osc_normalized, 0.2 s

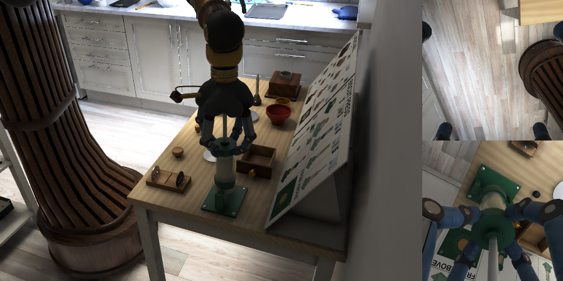R 700 -589 1071, 0 0 -100, 55 83 0, 51, tips 0 -35 178, 36 -1 178, 0 36 178, -35 0 177. L 662 345 1142, 0 0 -100, 35 -94 0, 195, tips 0 110 179, 110 0 179, 0 -110 179, -110 0 179. Base. Camera 719 -1293 1576, -6 82 -57, 100 6 -3

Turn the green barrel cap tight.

[0.004, 0.002, -0.001, 0.001, 0.000, -0.574, 0.63, 0.000, 0.000, 0.000, 0.000, 0.000, 0.000, 0.000, 0.000, 0.000, 0.000, 0.000, 0.000, -0.001, -0.002, 0.001, 0.000, 0.000, 0.000, -1.00, 0.000, 0.000, 0.000, 0.000, 0.000, 0.000, 0.000, 0.000, 0.000, 0.000, 0.000, 0.000, 0.000, 0.000, 0.000]
